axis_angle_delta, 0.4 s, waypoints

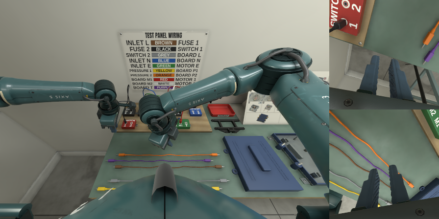R 346 -25 127, 15 -28 -95, 86 -44 26, 17. L 424 232 108, 4 17 -98, -99 -10 -6, 17. Base. Head 0 43. Camera 112 0 516, 73 0 -68, 0 -100 0

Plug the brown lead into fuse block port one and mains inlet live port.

right position: -3.0 -10.4 -3.4; rotation: -0.69 0.52 0.50 25.7
left position: -7.2 -2.2 -2.5; rotation: 0.98 0.14 -0.13 21.1
base: 0.0 0.0 0.0
head: -0.1 0.0
